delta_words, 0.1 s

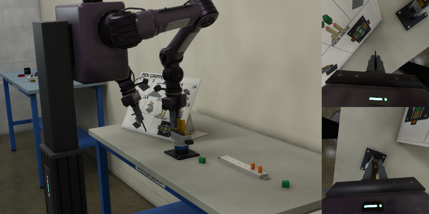R 35 504 1895, 0 100 0, 59 0 81, 16. L -116 511 2061, 33 94 -8, -22 -1 -98, 5. Base. Camera 621, -1 22 98, 100 5 0

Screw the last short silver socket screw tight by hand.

R left 1 near 1 ccw 11 close 16 L right 0 tipaway 0 close 4 B500500500
